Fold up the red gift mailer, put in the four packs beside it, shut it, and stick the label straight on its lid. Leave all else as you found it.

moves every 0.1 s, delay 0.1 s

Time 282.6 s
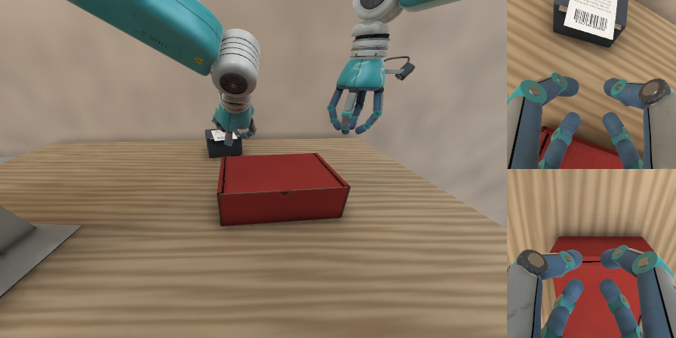C528 R551529348500600500436500423027t500480623i520500623m500520623r480500623e595467290 L486539369491568573535433566034t500524623i524500624m500476623r476500623e436466297 E500528

L490505515509515508500
L490505515509515508500
L491505514509514507500
L494503509506509504500
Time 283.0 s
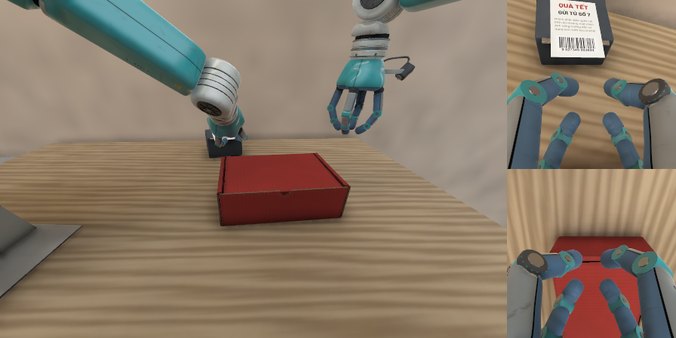C528 R551529348500600500436500423027t500480623i520500623m500520623r480500623e594467290 L483542376502557582556431546034t500524623i524500624m500476623r476500623e432469298 E500528

hold
L500498499
hold
hold
hold
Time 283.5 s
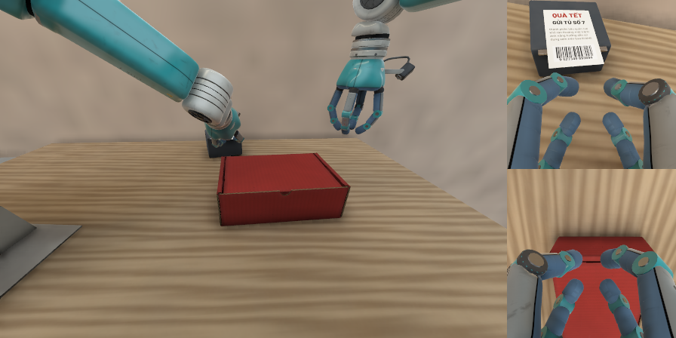C528 R551529348500600500436500423027t500480623i520500623m500520623r480500623e595467290 L482542376504555583557431544034t500524623i524500624m500476623r476500623e431470298 E500528

L497507511501501500500e506510500
L494517522502503500500e509521499
L492521526503503500500
L492519525503503500500
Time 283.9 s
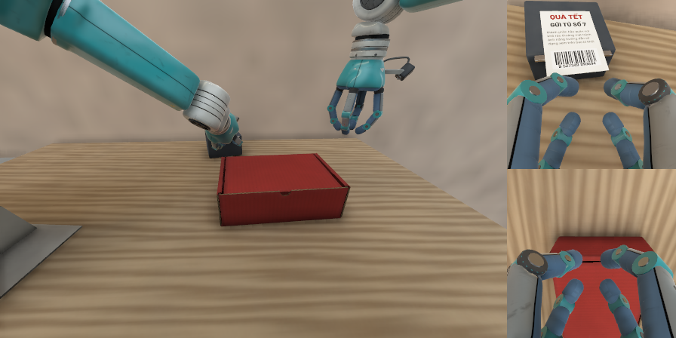C528 R551529348500600500436500423027t500480623i520500623m500520623r480500623e594467290 L480548384506553584559430540034t500524623i524500624m500476623r476500623e434477297 E500528

L494512522
L495505518501501500500
L495501516
L495499514
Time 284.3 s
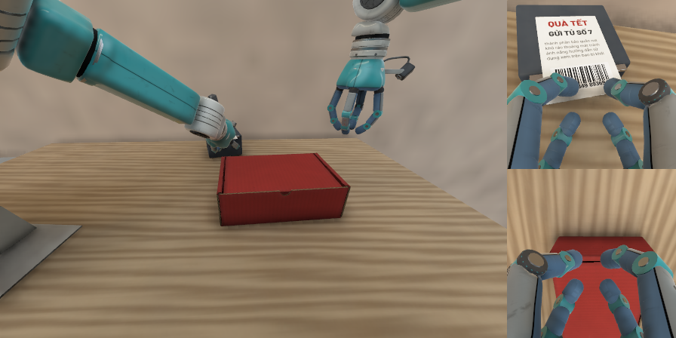C528 R551529348500600500436500423027t500480623i520500623m500520623r480500623e594467290 L478552393508552585559429538034t500524623i524500624m500476623r476500623e440487295 E500528

L497498508
hold
hold
hold
